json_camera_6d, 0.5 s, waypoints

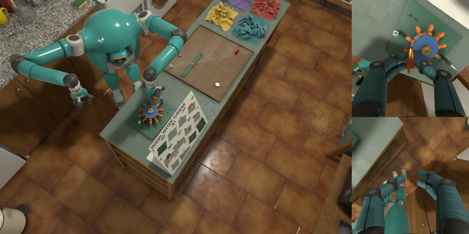R -539 -84 1508, -2 43 90, -96 23 -13, 28, tips 0 -23 145, 12 22 147, -12 22 147. L -146 -124 1542, -4 42 91, -18 89 -42, 13, tips 0 15 145, 12 -15 146, -12 -15 146. Base. Camera 1520, 2 -42 -91
{"right": {"position": [-0.539, -0.084, 1.508], "rotation": [0.268, 0.873, -0.408, -0.963, 0.235, -0.131], "gripper": 0.028, "thumb": [0.000, -0.023, 0.145], "index": [0.012, 0.022, 0.147], "middle": [-0.012, 0.022, 0.147]}, "left": {"position": [-0.146, -0.124, 1.542], "rotation": [0.983, 0.177, -0.037, -0.177, 0.892, -0.417], "gripper": 0.013, "thumb": [0.000, 0.015, 0.145], "index": [0.012, -0.015, 0.146], "middle": [-0.012, -0.015, 0.146]}, "base": [0.000, 0.000, 0.000]}

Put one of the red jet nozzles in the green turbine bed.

{"right": {"position": [-0.539, -0.085, 1.508], "rotation": [0.268, 0.873, -0.408, -0.963, 0.235, -0.130], "gripper": 0.029, "thumb": [0.000, -0.023, 0.145], "index": [0.012, 0.023, 0.147], "middle": [-0.012, 0.022, 0.147]}, "left": {"position": [-0.238, -0.052, 1.540], "rotation": [0.773, -0.562, 0.294, 0.634, 0.705, -0.320], "gripper": 0.001, "thumb": [0.000, 0.003, 0.140], "index": [0.012, -0.005, 0.143], "middle": [-0.012, -0.006, 0.143]}, "base": [0.000, 0.000, 0.000]}
